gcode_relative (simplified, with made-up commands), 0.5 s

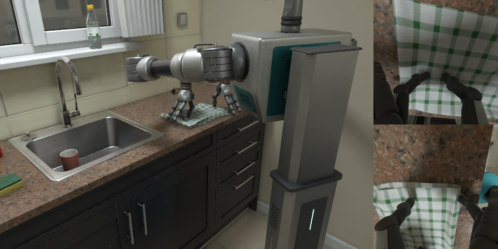R 596 -42 194, 9 4 -100, -90 -43 -9, 89, tips 0 -54 145, 23 103 129, 0 52 147, -23 98 133. L 565 188 191, -2 3 -100, 43 -90 -3, 23, tips 0 21 145, 23 -103 129, 0 -20 147, -23 -103 129. Base. Camera -783 679 750, 86 -32 -39, -35 -94 -2

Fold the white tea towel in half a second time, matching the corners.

T1 G91 G1 X0.2 Y-0.3 Z0.3 A0.0 B0.0 C0.0 S93.1
T2 G91 G1 X-36.1 Y-46.2 Z23.9 A0.0 B0.0 C0.0 S23.4
